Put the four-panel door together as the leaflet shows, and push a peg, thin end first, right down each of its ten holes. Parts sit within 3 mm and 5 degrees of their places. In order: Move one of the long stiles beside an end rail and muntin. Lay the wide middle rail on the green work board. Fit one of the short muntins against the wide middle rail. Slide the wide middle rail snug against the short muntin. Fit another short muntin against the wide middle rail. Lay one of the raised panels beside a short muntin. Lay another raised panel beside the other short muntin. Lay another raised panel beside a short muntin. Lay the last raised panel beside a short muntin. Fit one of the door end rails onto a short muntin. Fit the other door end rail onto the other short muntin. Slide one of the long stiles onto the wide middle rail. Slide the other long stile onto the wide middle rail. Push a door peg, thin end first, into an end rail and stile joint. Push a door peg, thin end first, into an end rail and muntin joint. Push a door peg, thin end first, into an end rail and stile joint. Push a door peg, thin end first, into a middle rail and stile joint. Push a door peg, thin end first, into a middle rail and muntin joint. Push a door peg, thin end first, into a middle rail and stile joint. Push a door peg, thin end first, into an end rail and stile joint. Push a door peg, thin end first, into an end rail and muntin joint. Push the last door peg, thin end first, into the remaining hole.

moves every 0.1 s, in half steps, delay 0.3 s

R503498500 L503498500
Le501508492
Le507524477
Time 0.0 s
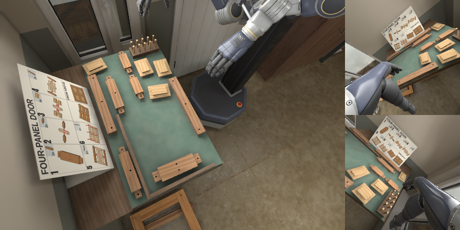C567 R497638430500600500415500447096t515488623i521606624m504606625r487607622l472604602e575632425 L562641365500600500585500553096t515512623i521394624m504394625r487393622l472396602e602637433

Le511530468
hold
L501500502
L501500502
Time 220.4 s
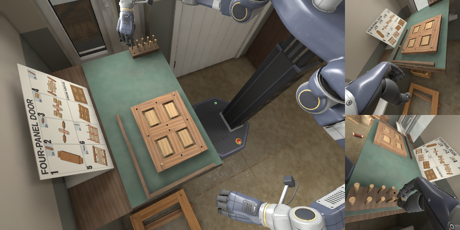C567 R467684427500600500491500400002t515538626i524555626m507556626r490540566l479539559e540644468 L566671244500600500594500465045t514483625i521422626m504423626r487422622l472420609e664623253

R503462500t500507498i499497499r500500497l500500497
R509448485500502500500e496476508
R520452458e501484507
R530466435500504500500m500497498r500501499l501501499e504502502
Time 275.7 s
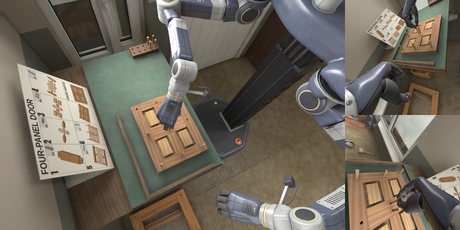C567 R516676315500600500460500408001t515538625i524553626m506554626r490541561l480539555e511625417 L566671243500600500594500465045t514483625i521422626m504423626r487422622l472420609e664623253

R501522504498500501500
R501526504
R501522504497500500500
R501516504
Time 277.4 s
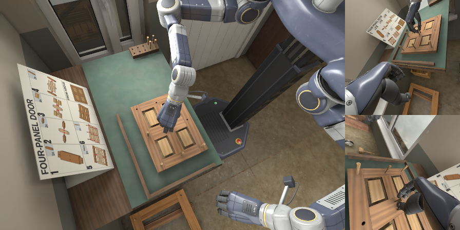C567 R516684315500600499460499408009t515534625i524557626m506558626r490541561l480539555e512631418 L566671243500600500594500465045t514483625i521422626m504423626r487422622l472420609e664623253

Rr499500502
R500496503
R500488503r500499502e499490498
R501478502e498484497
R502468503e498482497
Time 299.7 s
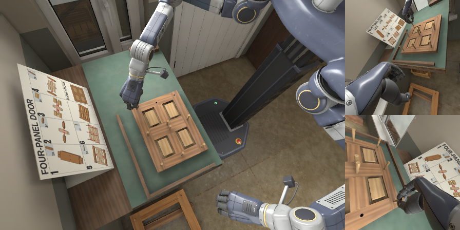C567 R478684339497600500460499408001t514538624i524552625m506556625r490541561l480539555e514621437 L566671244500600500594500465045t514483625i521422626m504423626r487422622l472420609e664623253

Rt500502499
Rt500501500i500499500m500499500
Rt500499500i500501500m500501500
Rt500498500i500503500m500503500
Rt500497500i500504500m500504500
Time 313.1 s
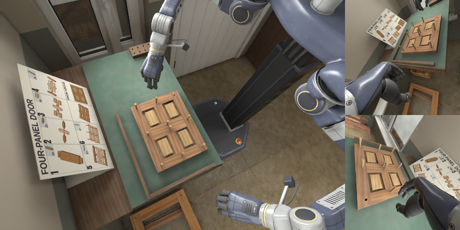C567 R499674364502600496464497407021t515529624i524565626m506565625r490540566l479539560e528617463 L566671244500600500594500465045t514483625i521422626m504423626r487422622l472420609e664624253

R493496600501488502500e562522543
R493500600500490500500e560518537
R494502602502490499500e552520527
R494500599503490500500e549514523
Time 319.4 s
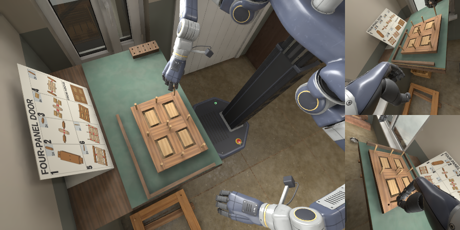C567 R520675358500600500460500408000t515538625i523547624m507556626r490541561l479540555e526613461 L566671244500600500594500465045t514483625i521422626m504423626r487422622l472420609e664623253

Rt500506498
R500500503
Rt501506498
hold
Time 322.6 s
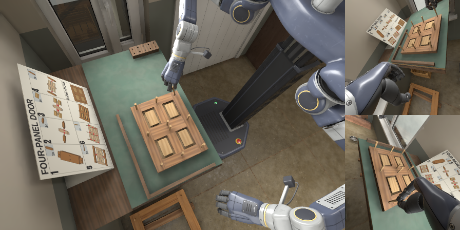C567 R519678360499600500460500408000t514538625i523546624m507557627r490541561l480538555e527615461 L566671244500600500594500465045t514483625i521422626m504423626r487422622l472420609e664623253

hold
hold
R501498502m500499500
hold
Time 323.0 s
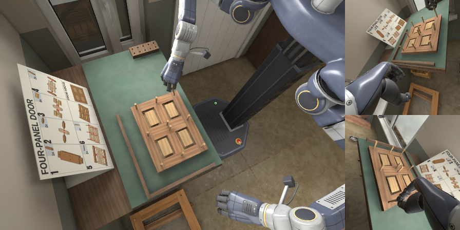C567 R519679360499600500460500408000t513538625i522545624m507558627r490541561l480538555e527615462 L566671244500600500594500465045t514483625i521422626m504423626r487422622l472420609e664623253

Rm500499500
hold
hold
R501502502
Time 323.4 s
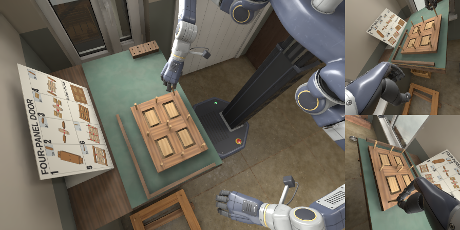C567 R519678360499600500460500408000t513538625i522545624m507559627r490541561l480538555e527615462 L566671244500600500594500465045t514483625i521422626m504423626r487422622l472420609e664623253

R501504502
R503506500500500503500
R506506501499500506500
R510504503502500512500
R514504502502500516500
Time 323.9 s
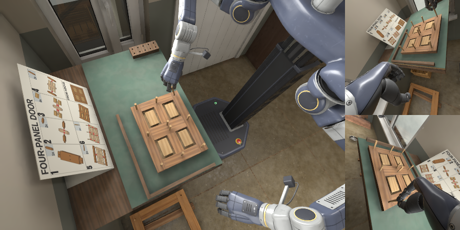C567 R519679360499600500460500408000t513538625i522545624m507559627r490541561l480538555e527615462 L566671244500600500594500465045t514483625i521422626m504423626r487422622l472420609e664623253

R516504500502500519500
R514504499502500519500
R513506500502500516500
R511508501502500512500
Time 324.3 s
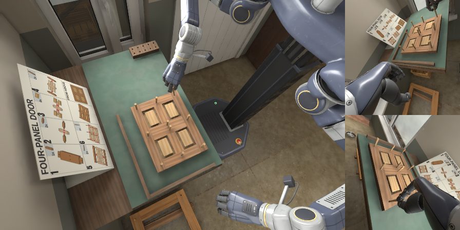C567 R520680360493600501460498408000t513538625i522545624m507559627r490541561l480538555e526617461 L566671244500600500594500465045t514483625i521422626m504423626r487422622l472420609e664623253

R506510501501500507500
R501514502
R501514502
R501512502
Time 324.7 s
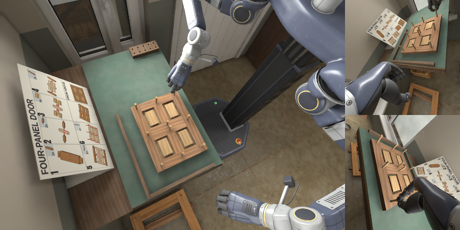C567 R522682359479598503461494408000t513538625i522545624m507559627r490541561l480538555e524621458 L566671244500600500594500465045t514483625i521422626m504423626r487422622l472420609e664623253

R501508502
hold
hold
Rt502499500i501507502m499498498r500500503l499501504
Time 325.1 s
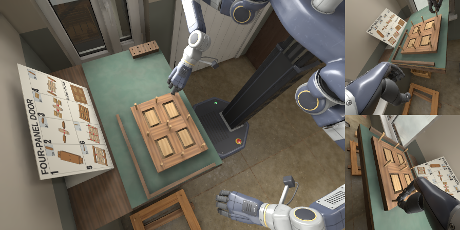C567 R522685359478598503461494408000t513538625i522545624m507559627r490541561l480538555e524624458 L566671244500600500594500465045t514483625i521422626m504423626r487422622l472420609e664623253

Rt502490500i503521503m499507497
Rt501489500i503521502m499510497
Ri501518500m499510499r500500502
Ri499507499m500504501r500500502
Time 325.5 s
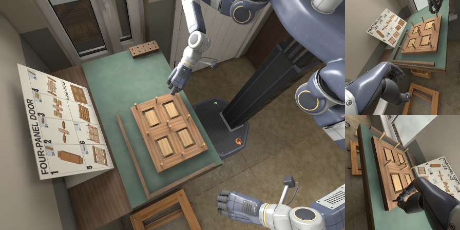C567 R522685359478598503461494408000t514537625i522547625m507558627r490541562l479538557e524625458 L566671244500600500594500465045t514483625i521422626m504423626r487422622l472420609e664623253

Ri499502499m500500501
R501496502r500499501e498490497
R501482502i500499500r500499501
R501470502499500498500
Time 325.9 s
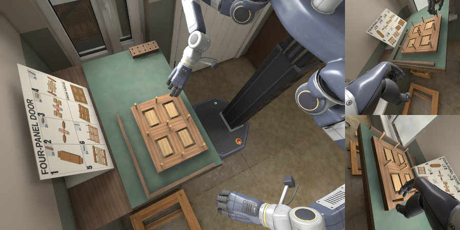C567 R522685359478598503461494408026t515527625i524568626m506568625r490541565l478539559e524625458 L566671244500600500594500465045t514483625i521422626m504423626r487422622l472420609e664623253

R498466501498500491500
R497468502499500483500
R497474502497498477500
R498480501496498475500
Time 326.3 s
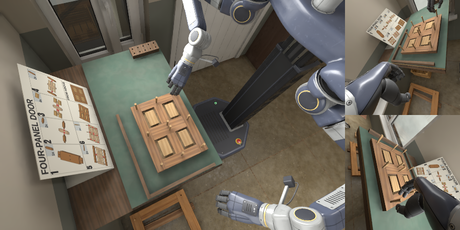C567 R522681359480598502461494408025t515527625i524567626m506567625r490540566l478539559e524621458 L566671244500600500594500465045t514483625i521422626m504423626r487422622l472420609e664623253

R498486501497500480500
R498492501498500488500
R498496501499500496500
R501500502
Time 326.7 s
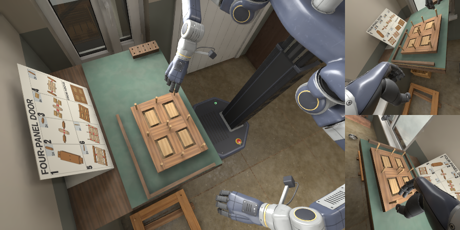C567 R522676359496600501461499408025t515527625i524567626m506567625r490540566l478539559e526614461 L566671244500600500594500465045t514483625i521422626m504423626r487422622l472420609e664623253

hold
hold
hold
R504482515e512478511
R505464532500504500500
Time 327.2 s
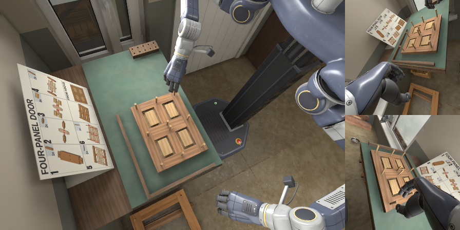C567 R522675359500600500461500408025t515527625i524567626m506567625r490540566l478539559e527613461 L566671244500600500594500465045t514483625i521422626m504423626r487422622l472420609e664623253

R502458554500510500500
R500458574500518500500
R498462581500522500500
R497468577500522500500e582482555
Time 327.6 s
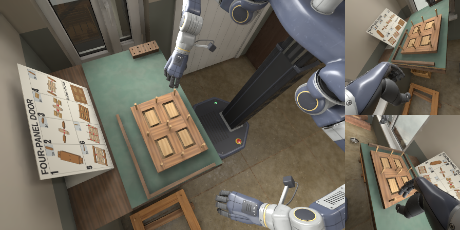C567 R522670363500600500459500409025t515527625i524567626m506567625r490540566l478539559e530609465 L566671243500600500594500465045t514483625i521422626m504423626r487422622l472420609e664624253

R498476558500516500500e567484539
R500484538502510499500
R501492520
R501498507500502500500
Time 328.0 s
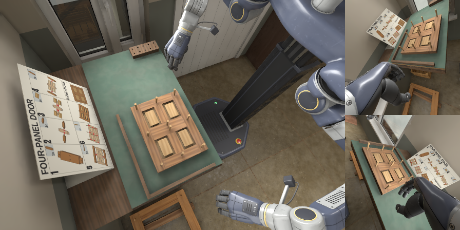C567 R522662380499600500445499416025t515527625i524566626m506567625r490540566l478539559e547605479 L566671244500600500594500465045t514483625i521422626m504423626r487422622l472420609e664623253

hold
hold
hold
hold
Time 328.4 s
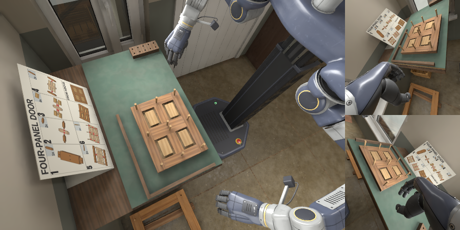C567 R522661384500600500442500418025t515527625i524567626m506567625r490540566l478539559e554604482 L566671244500600500594500465045t514483625i521422626m504423626r487422622l472420609e664623253

hold
hold
hold
hold
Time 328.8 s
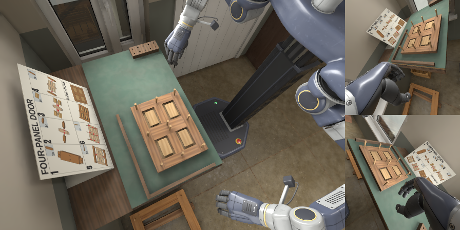C567 R522661384500600500442500418025t515527625i524567626m506567625r490540566l478539559e554604482 L566671244500600500594500465045t514483625i521422626m504423626r487422622l472420609e664623253

hold
hold
hold
hold
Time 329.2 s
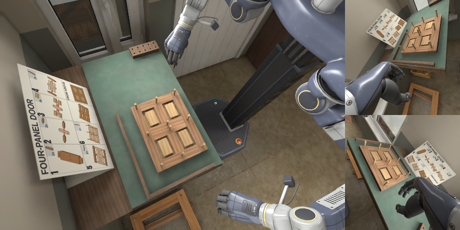C567 R522661384500600500442500418025t515527625i524567626m506567625r490540566l478539559e554604482 L566671244500600500594500465045t514483625i521422626m504423626r487422622l472420609e664623253

done
